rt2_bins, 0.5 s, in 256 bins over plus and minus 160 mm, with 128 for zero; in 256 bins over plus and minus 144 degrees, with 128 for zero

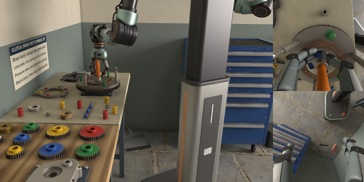R 301 -339 227, 0 0 -100, 0 100 0, 126, tips 0 -75 146, 12 74 147, -12 74 147. L 367 316 82, 2 1 -100, -77 -64 -2, 16, tips 0 17 145, 12 -12 145, -12 -19 147. Base. Camera -925 785 455, 83 -45 -32, -47 -88 1

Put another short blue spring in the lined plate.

0 128 128 128 128 128 128 0 128 128 128 128 128 128 128 128 128 128 128 128 128 128 128 206 128 132 129 128 122 129 128 126 128 128 128 128
